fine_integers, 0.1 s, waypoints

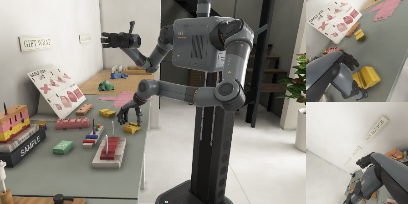R 461 -113 454, 35 93 9, 94 -35 -6, 96, tips 17 -13 122, 29 106 123, 6 107 125, -18 107 121. L 409 -96 47, -1 0 -100, -41 91 0, 66, tips 17 -6 124, 27 -88 125, 6 -88 125, -16 -88 121. Base. Camera 924 773 471, -57 -77 -30, -80 59 1
46063,-11337,45438,-14084,-9153,-14784,9600,1684,-1271,12193,2906,10598,12349,560,10701,12461,-1797,10680,12108,40925,-9648,4677,6494,-30664,-12,6599,1666,-564,12402,2731,-8803,12512,560,-8822,12477,-1623,-8761,12132,0,0,0

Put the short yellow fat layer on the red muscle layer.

46078,-11314,45433,-14085,-9155,-14784,9600,1682,-1267,12195,2905,10593,12350,560,10697,12462,-1797,10676,12109,41002,-9722,2430,6633,-30657,61,6637,1672,-532,12401,2705,-8824,12510,560,-8839,12479,-1606,-8780,12132,-2,0,-5
